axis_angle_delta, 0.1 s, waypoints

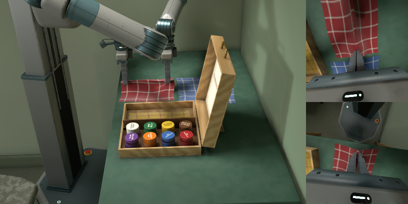R 249 54 850, 0 0 -100, -23 97 0, 8. L 441 93 849, 0 2 -100, -23 97 2, 2. Base. Camera 811 -1515 1751, -23 82 -52, 97 24 -5

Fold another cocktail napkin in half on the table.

right position: -0.4 1.5 3.5; rotation: -0.48 -0.25 -0.84 0.5; gripper: 0.7
left position: -0.4 1.5 3.5; rotation: -0.99 0.04 -0.09 1.5; gripper: 0.0
base: 0.0 0.0 0.0
